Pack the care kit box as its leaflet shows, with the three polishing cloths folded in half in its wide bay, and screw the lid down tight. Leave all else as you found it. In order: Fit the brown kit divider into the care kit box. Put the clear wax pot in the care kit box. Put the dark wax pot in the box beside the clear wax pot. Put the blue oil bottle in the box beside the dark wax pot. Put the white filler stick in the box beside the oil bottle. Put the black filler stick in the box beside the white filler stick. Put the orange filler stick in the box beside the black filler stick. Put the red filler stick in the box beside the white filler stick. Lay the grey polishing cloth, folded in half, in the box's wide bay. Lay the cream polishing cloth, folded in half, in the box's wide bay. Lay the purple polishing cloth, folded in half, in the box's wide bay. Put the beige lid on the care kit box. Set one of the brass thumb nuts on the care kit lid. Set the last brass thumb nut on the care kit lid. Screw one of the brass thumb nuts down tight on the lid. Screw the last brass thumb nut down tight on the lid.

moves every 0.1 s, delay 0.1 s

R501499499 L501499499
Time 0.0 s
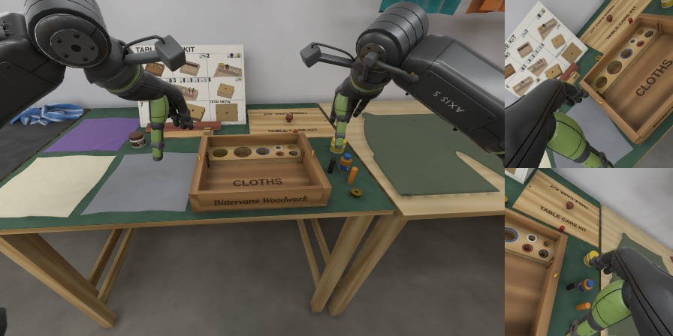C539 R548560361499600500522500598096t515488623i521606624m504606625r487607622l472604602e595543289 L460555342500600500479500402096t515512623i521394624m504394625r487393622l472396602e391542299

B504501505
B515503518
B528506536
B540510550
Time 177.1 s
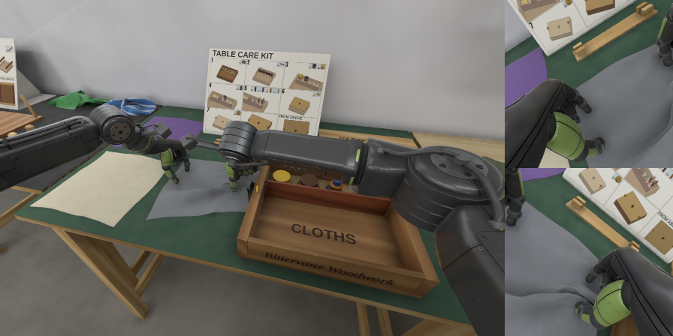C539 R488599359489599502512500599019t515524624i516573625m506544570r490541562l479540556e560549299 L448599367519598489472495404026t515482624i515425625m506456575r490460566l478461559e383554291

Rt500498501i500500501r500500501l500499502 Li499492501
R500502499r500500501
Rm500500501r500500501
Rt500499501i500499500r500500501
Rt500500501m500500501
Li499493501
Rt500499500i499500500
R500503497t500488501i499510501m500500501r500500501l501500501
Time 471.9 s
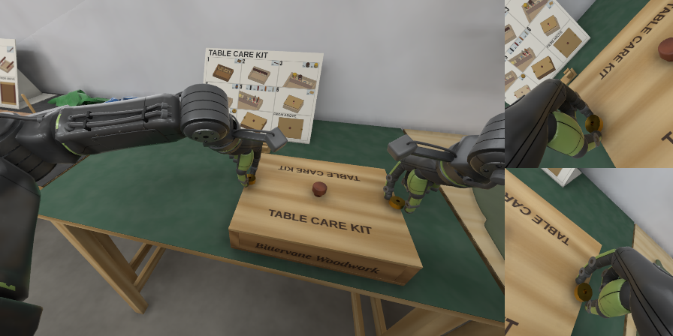C539 R575582325500600500523500597003t501534625i531559625m507545568r490542560l478541554e627550252 L497582343500600500458500409011t515471624i515435625m507455563r490457556l478458551e411546315

Rt508504500l500500501 Lt499489497
Rt508504499i494493497
Rt509504499i494493497
Rt510505498i493493496
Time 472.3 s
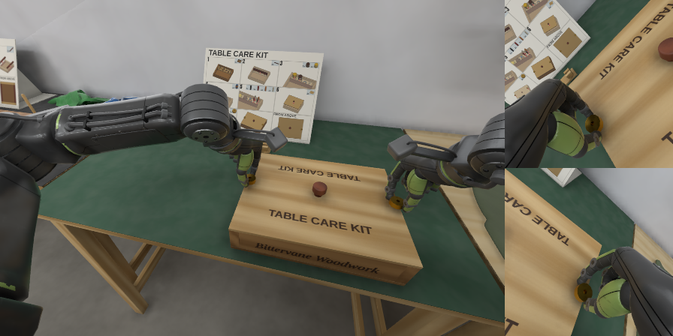C539 R575582325500600500523500597004t503534625i528560625m507545568r490542561l478541555e627550252 L497582343500600500458500409011t515471624i515435625m507455563r490457556l478458551e411546315

Rt511506498i494493497
Rt511507498i494492497
Rt510509497i495491497r500500501
Ri496491497 L499500499
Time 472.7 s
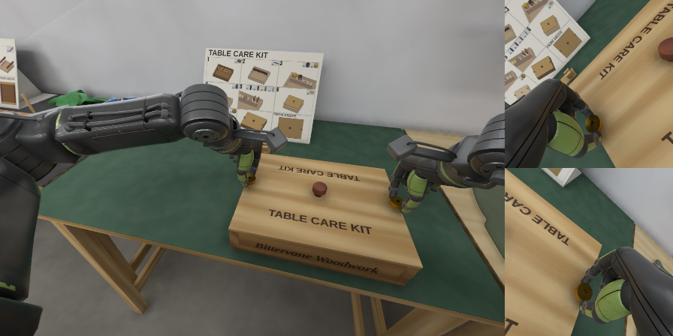C539 R575582325500600500523500597010t510529625i520563625m507545568r490542561l478541555e627550252 L497582343500600500458500409011t515471624i515435625m507455563r490457556l478458551e411546315

Rt503499500i497501500
Rt502496500i499504500
Rt501496500i500505500
Rt496498500i504503500
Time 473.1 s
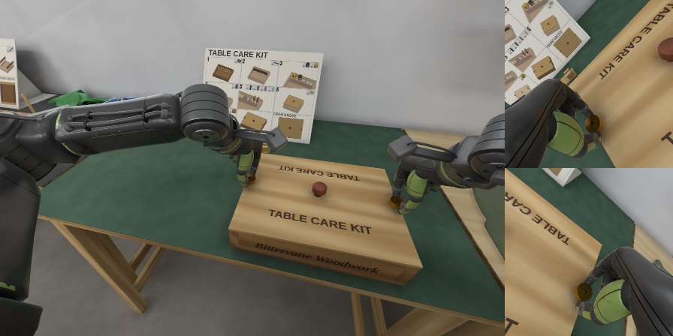C539 R575582325500600500523500597014t514526625i515565625m507545569r490542562l478541555e627550252 L497582343500600500458500409011t515471624i515435625m507455563r490457556l478458551e411546315

Rt489501500i510499500
Rt485506500i514495500m500500501
Rt487508500i513493500
Rt495509499i506492499
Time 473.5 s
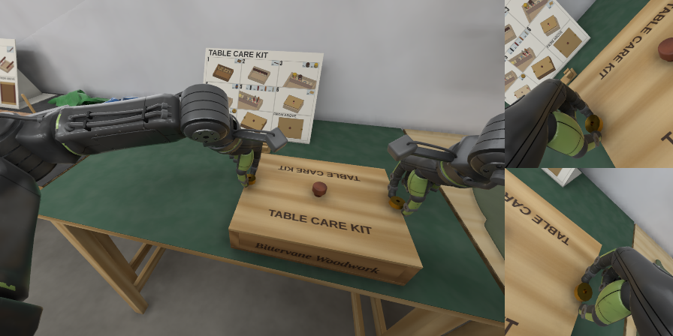C539 R575582325500600500523500597015t505525625i525566625m507545569r490542562l478541555e627550252 L497582343500600500458500409011t515471624i515435625m507455563r490457556l478458551e411546315

Rt503510499i499491498
Rt508511499i494489498
Rt509506500i494492498
hold
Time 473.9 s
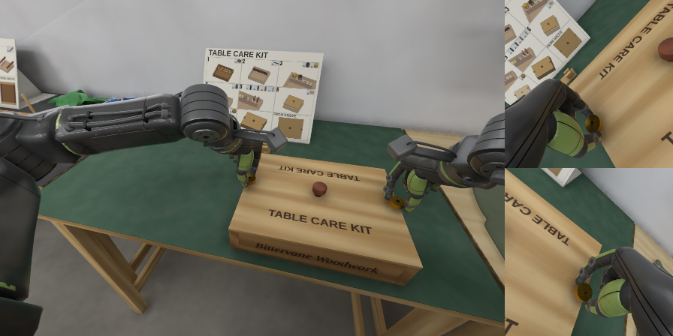C539 R575582325500600500523500597002t501535624i530559624m507545569r490542562l478541555e627550252 L497582343500600500458500409011t515471624i515435625m507455563r490457556l478458551e411546315

Rt508505499i494493497
Rt509505499i494493497
Rt510505499i493494497
Rt511506498i493493497
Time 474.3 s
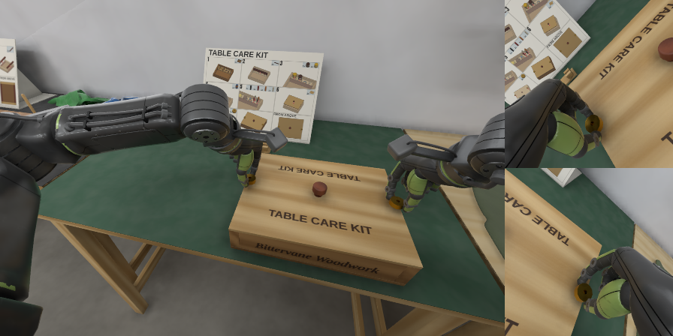C539 R575582325500600500523500597005t503533625i527560625m507545569r490542562l478541555e627550252 L497582343500600500458500409011t515471624i515435625m507455563r490457556l478458551e411546315

Rt512507498i493493497
Rt511508497i494492497
Rt510509497i496491497
Rt504499500i497500500
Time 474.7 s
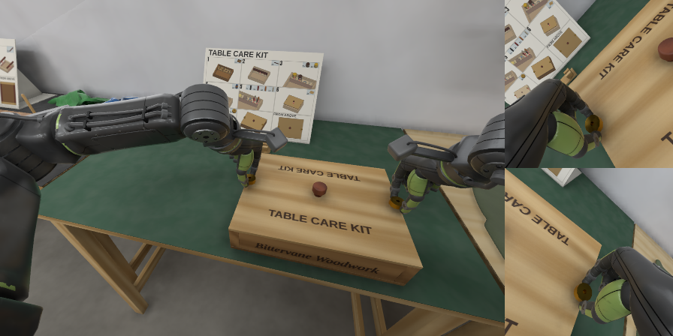C539 R575582325500600500523500597011t511529625i518563625m507545569r490542562l478541555e627550252 L497582343500600500458500409011t515471624i515435625m507455563r490457556l478458551e411546315

Rt503497500i499503500
Rt502496500i500505500
Rt499497500i502504500
Rt492499500i508501500
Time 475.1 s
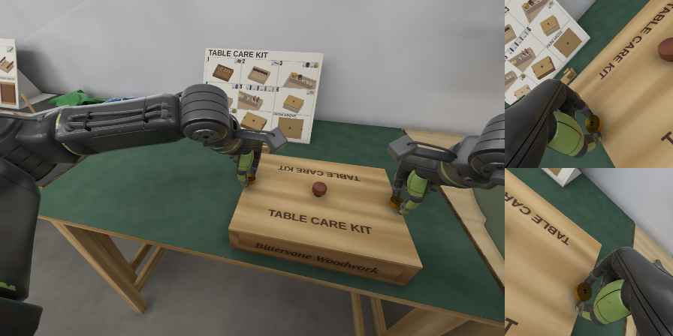C539 R575582325500600500523500597015t515525625i515566625m507545569r490542562l478541555e627550252 L497582343500600500458500409011t515471624i515435625m507455563r490457556l478458551e411546315

Rt486504500i513496500
Rt485507500i514493500
Rt491509499i508492499
Rt499509500i501492499
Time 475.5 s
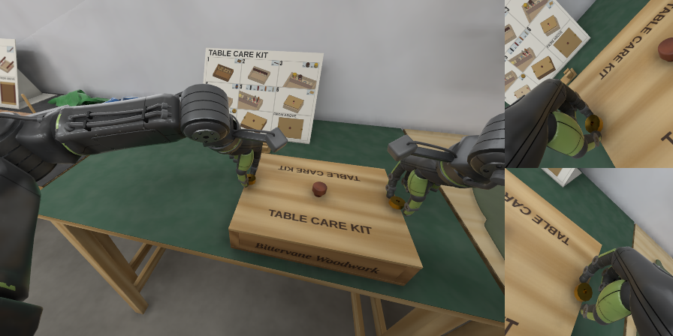C539 R575582325500600500523500597013t502527625i528565625m507545569r490542562l478541555e627550252 L497582343500600500458500409011t515471624i515435625m507455563r490457556l478458551e411546315

Rt506511499i495490498
Rt509510499i494489497
R499499499t509505500i495492498
Ri495492497
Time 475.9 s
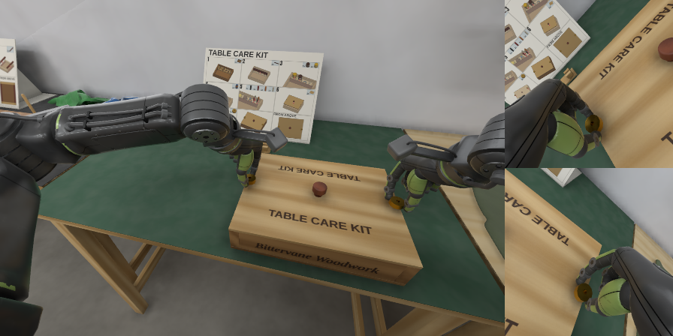C539 R575582325500600500523500597002t501535624i530559625m507545569r490542562l478541555e627550252 L497582343500600500458500409011t515471624i515435625m507455563r490457556l478458551e411546315

Rt509504499i494493497
Rt510504499i493493497
Rt511505498i493493497
Rt511506498i493492497
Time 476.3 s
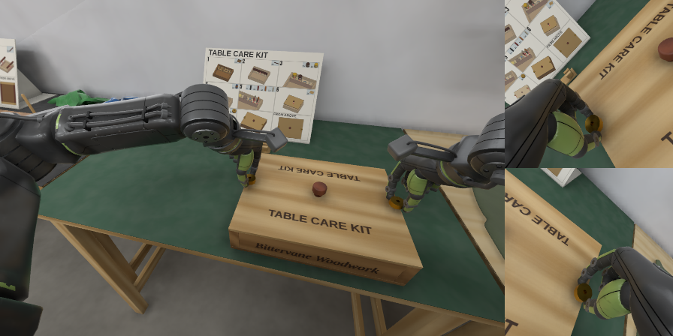C539 R575582325500600500523500597005t504533624i526561625m507545569r490542562l478541555e627550252 L497582343500600500458500409011t515471624i515435625m507455563r490457556l478458551e411546315

Rt511507498i494492497
Rt511508498i495491497
hold
Rt505498500i498502500
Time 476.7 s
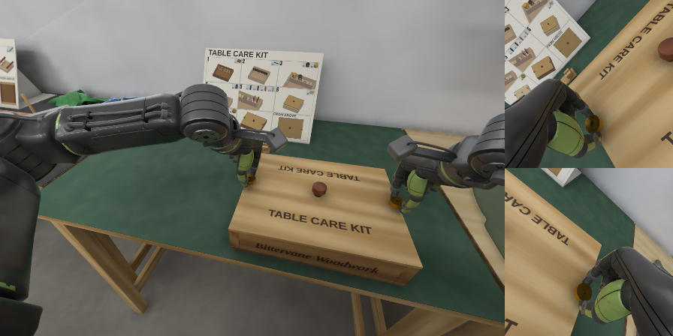C539 R575582325500600500523500597010t511529625i517564625m507545569r490542562l478541555e627550252 L497582343500600500458500409011t515471624i515435625m507455563r490457556l478458551e411545315

Rt503495500i499505500
Rt501495500i500505500
Rt495497500i505502500
Rt488502500i511498500
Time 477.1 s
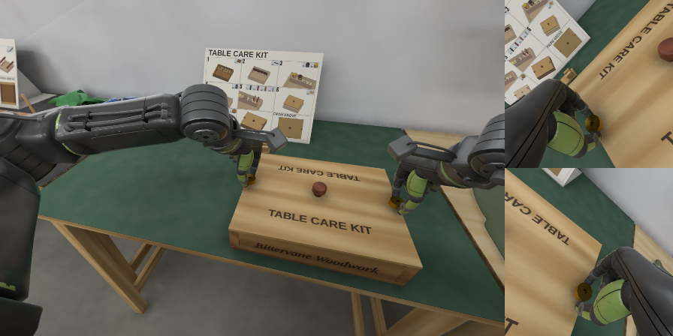C539 R574582325500600500523500597017t515525625i515568625m507545569r490542562l478541555e627550252 L497582343500600500458500409011t515471624i515435625m507455563r490457556l478458551e411546315

Rt485506500i514494500
Rt488509499i511492499
Rt496509499i504492499
Rt504510499i498491498
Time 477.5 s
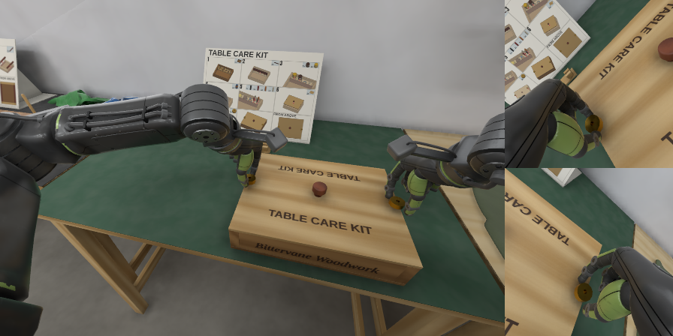C539 R575582325500600500523500597011t500528625i530563625m507545569r490542562l478541555e627550252 L497582343500600500458500409011t515471624i515435625m507455563r490457556l478458551e411546315

Rt508510499i494489497
Rt509506500i494491498
hold
Rt509504500i495492497
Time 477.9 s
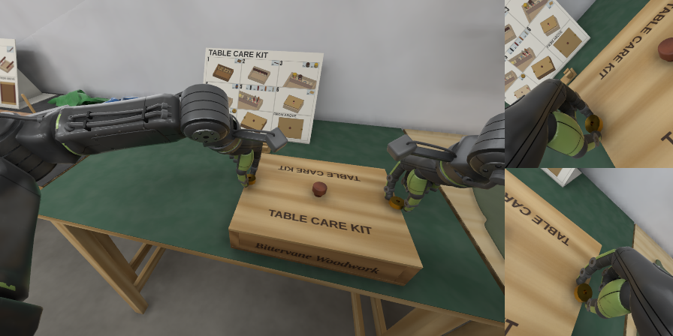C539 R575582325500600500523500597002t501535624i529560625m507545569r490542562l478541555e627550252 L497582343500600500458500409011t515471624i515435625m507455563r490457556l478458551e411546315

Rt510504499i494493497
Rt511504498i493493496
Rt511505498i492493496
Rt511506498i493492497
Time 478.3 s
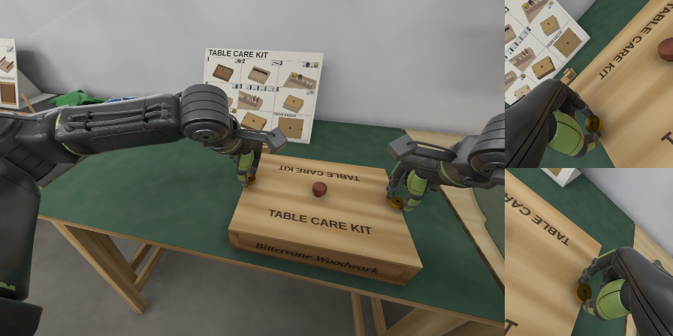C539 R575582325500600500523500597006t505532624i525562625m507545569r490542562l478541555e627550252 L497582343500600500458500409011t515471624i515435625m507455563r490457556l478458551e411546315

Rt511507498i495491497
Ri497491498
Rt505498500i497501500
Rt504496500i499504500
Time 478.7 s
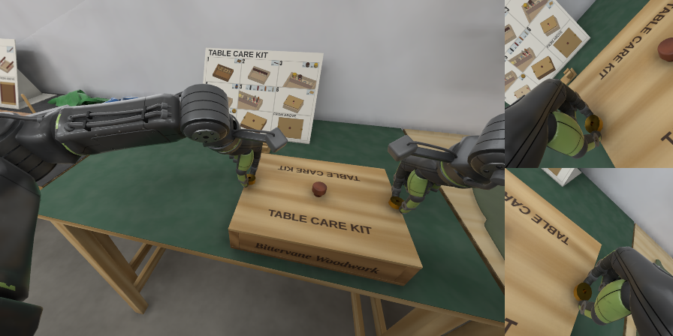C539 R575582325500600500523500597010t512529624i516564625m507545569r490542562l478541555e627550252 L497582343500600500458500409011t515471624i515435625m507455563r490457556l478458551e411546315

Rt503495500i500505500
Rt498497500i504503500
Rt491500500i509500500
Rt485504500i513495500
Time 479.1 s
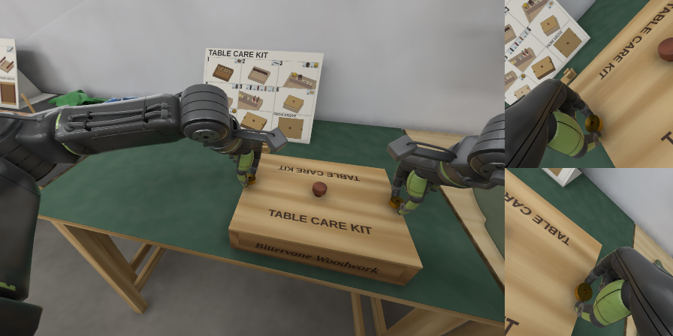C539 R574582325500600500523500597017t515524624i516568625m507545569r490542562l478541555e627550252 L497582343500600500458500409011t515471624i515435625m507455563r490457556l478458551e411546315

Rt486507500i513493500
Rt492508500i507492499
Rt501510500i500491499
Rt507511499i495490497
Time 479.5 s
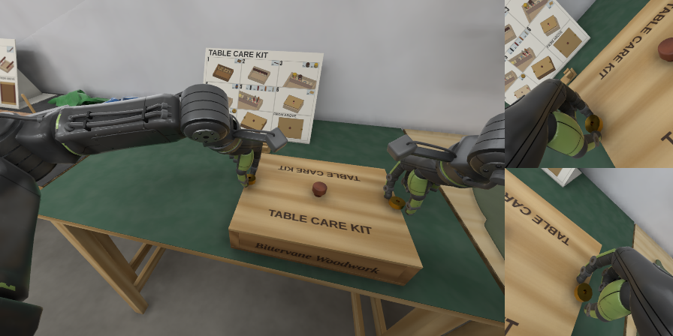C539 R575582325500600500523500597009t499530625i531562625m507545569r490542562l478541555e627550252 L497582343500600500458500409011t515471624i515435625m507455563r490457556l478458551e411546315

Rt509510499i494489497
Rt508505500i494492498
Rt508504500
Rt509504499i493493497
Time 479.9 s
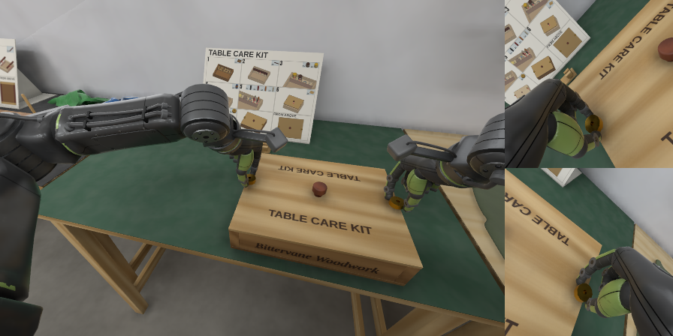C539 R575582325500600500523500597002t502535624i529560625m507545569r490542562l478541555e627550252 L497582343500600500458500409011t515471624i515435625m507455563r490457556l478458551e411546315

Rt510504498i493493496
Rt511505498i493493496
Rt512506498i494492497
Rt511507498i494491497
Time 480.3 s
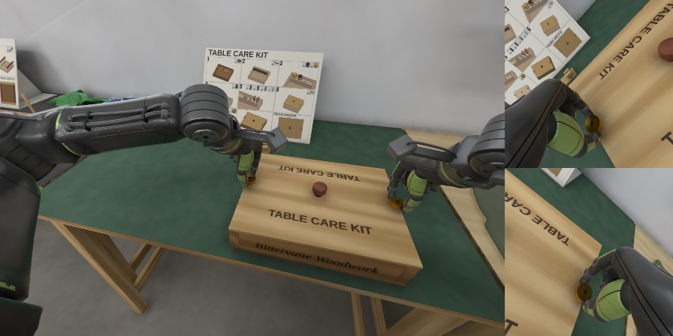C539 R575582325500600500523500597007t506532624i523563625m507545569r490542562l478541555e627550252 L497582343500600500458500409011t515471624i515435625m507455563r490457556l478458551e411546315

Rt510508498
Rt509509498i498491497
Rt504497500i499502500
Rt503494500i499505500
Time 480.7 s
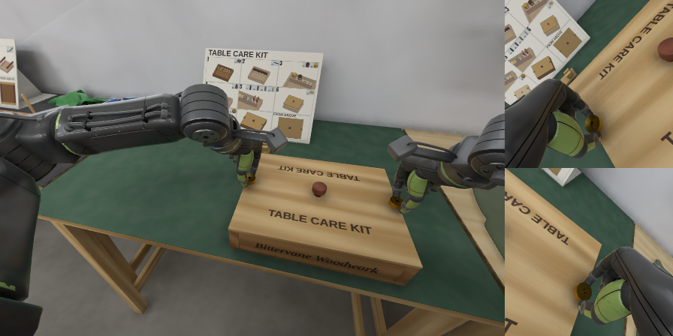C539 R575582325500600500523500597010t512529624i516564625m507545569r490542562l478541555e626550252 L497582343500600500458500409011t515471624i515435625m507455563r490457556l478458551e411546315

Rt501495500i501505500
Rt494498500i506502500
Rt487503500i512497500
Rt485507500i514493500
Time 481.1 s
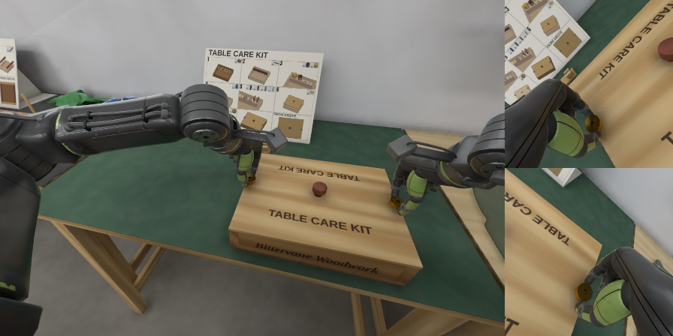C539 R575582325500600500523500597018t513524624i517568625m507545569r490542562l478541555e627550252 L497582343500600500458500409011t515471624i515435625m507455563r490457556l478458551e411546315

Rt489508500i510492500
Rt498509500i503492499
Rt505510499i496491498
Rt509511499i494489497
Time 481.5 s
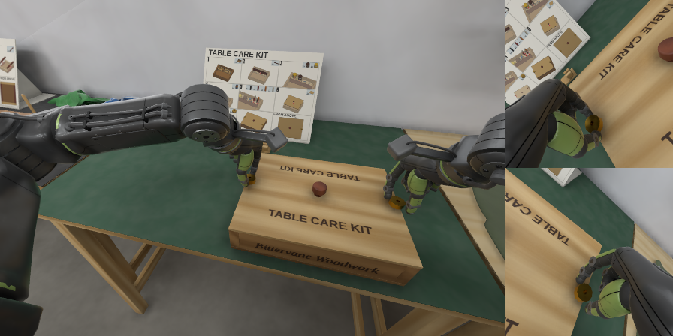C539 R575582325500600500523500597006t498531625i531561625m507545569r490542562l478541555e627550252 L497582343500600500458500409011t515471624i515435625m507455563r490457556l478458551e411546315

Rt509505500i495491498
Ri495492498
Rt509504499i494492497
Rt510504499i493493497
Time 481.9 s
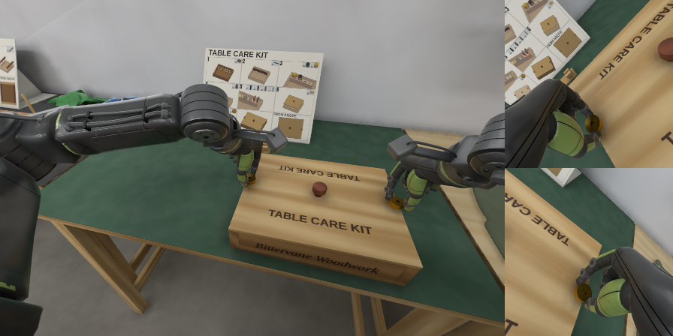C539 R575582325500600500523500597003t502535625i529560625m507545569r490542562l478541555e627550252 L497582343500600500458500409011t515471624i515435625m507455563r490457556l478458551e411546315

Rt511505498i493493496
Rt511505498i493492496
Rt511506498i494492497
Rt511507498i495491497
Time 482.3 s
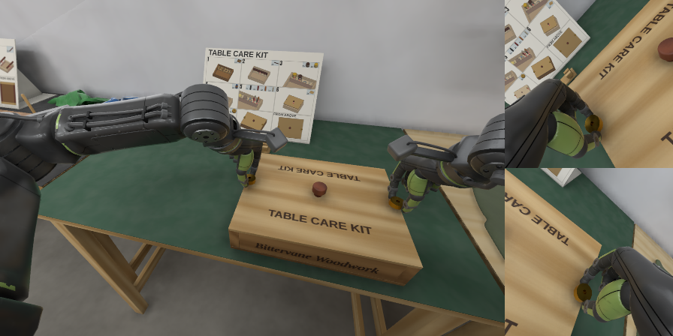C539 R575582325500600500523500597008t507531624i522563625m507545569r490542562l478541555e627550252 L497582343500600500458500409011t515471624i515435625m507455563r490457556l478458551e411545315

hold
Rt505498500i497501500
Rt503495500i499504500
Rt502495500i500505500
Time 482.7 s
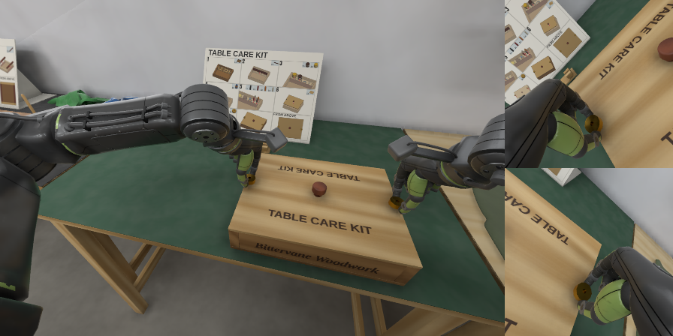C539 R575582325500600500523500597011t512528625i516564625m507545569r490542562l478541555e626550252 L497582343500600500458500409011t515471624i515435625m507455563r490457556l478458551e411546315

Rt497497500i505503500
Rt490501500i510499500
Rt485505500i514495500
Rt486508500i512493500
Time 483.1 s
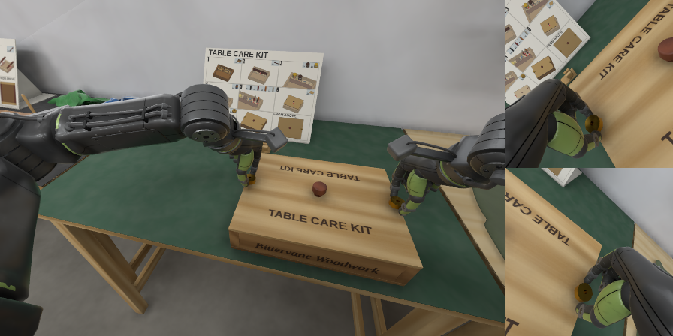C539 R575582325500600500523500597018t511524625i520568625m507545569r490542562l478541555e627550252 L497582343500600500458500409011t515471624i515435625m507455563r490457556l478458551e411546315

Rt494509500i506492500
Rt503510499i499491498
Rt509511499i494489497
Rt510506500
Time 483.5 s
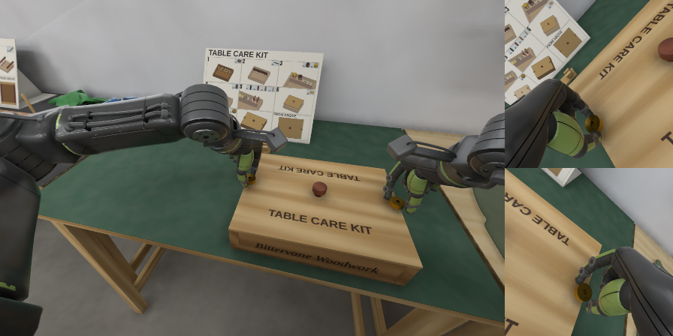C539 R575582325500600500523500597004t499533625i531560625m507545569r490542562l478541555e627550252 L497582343500600500458500409011t515471624i515435625m507455563r490457556l478458551e411546315

Ri494492498
Rt509504499i494492497
Rt509504499i493493497
R499500499t510505498i493492496
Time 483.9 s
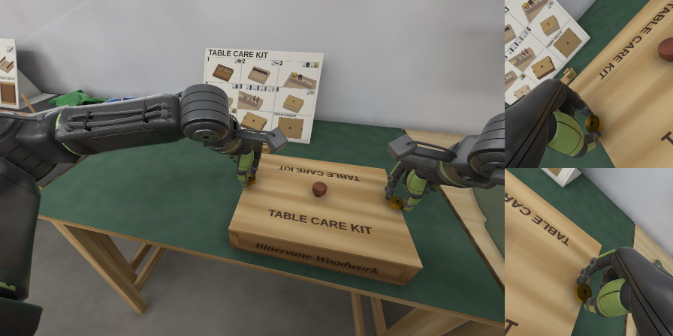C539 R575582325500600500523500597004t503534625i528561625m507545569r490542562l478541555e627550252 L497582343500600500458500409011t515471624i515435625m507455563r490457556l478458551e411546315

Rt510506498i493492496
Rt511507498i494492497
Rt511508498i495491497
Ri496491497
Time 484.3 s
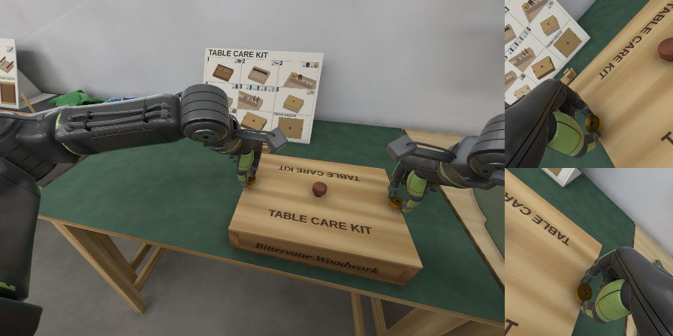C539 R575582325500600500523500597010t508530625i521564625m507545569r490542562l478541555e627550252 L497582343500600500458500409011t515471624i515435625m507455563r490457556l478458551e411546315

Rt504499500i496500500
Rt503497500i498503500
Rt502495500i500505500
Rt499497500i502503500
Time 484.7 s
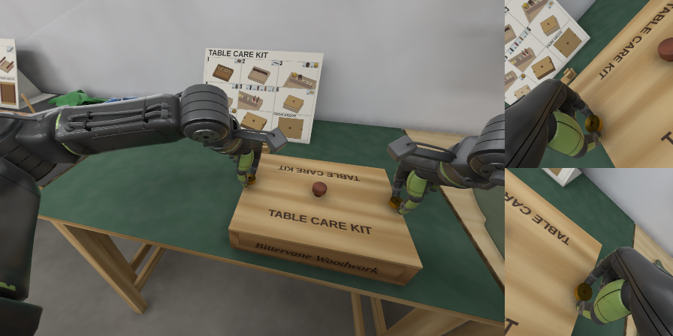C539 R575582325500600500523500597014t514527625i515565625m507545569r490542562l478541555e627550252 L497582343500600500458500409011t515471624i515435625m507455563r490457556l478458551e411546315

Rt492499500i508501500
Rt486504500i513496500
Rt485507500i514493500
Rt491509499i509492499
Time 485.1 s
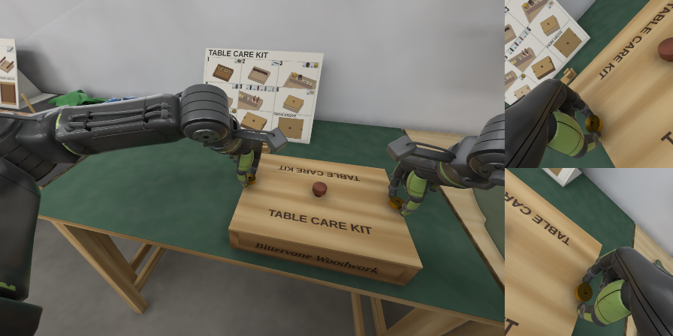C539 R575582325500600500523500597017t508524625i523567625m507545569r490542562l478541555e627550252 L497582343500600500458500409011t515471624i515435625m507455563r490457556l478458551e411546315

Rt500510499i501491499
Rt506511499i495490498
Rt508510499i493490498
Rt508505500i494493498
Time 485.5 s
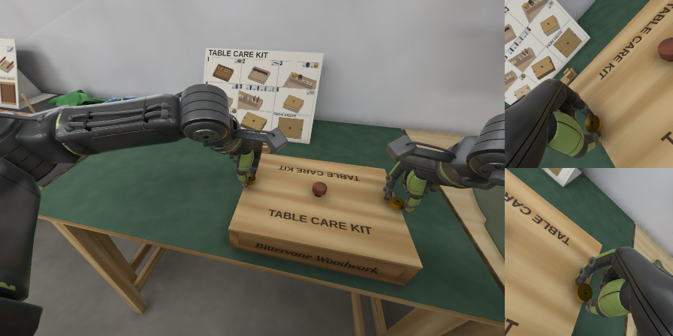C539 R575582325500600500523500597002t501535624i530559625m507545569r490542562l478541555e627550252 L497582343500600500458500409011t515471624i515435625m507455563r490457556l478458551e411546315

Rt509504500
Rt509504499i495493497
Rt510505499i494493497
Rt510506498i493493497
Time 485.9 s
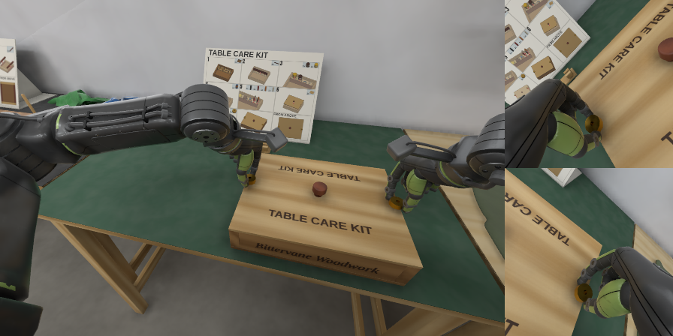C539 R575582325500600500523500597004t503533625i527560625m507545569r490542562l478541555e627550252 L497582343500600500458500409011t515471624i515435625m507455563r490457556l478458551e411546315

Rt511506498i493493497
Rt511508497i494492496
Rt510509497i495491496
Ri497491497
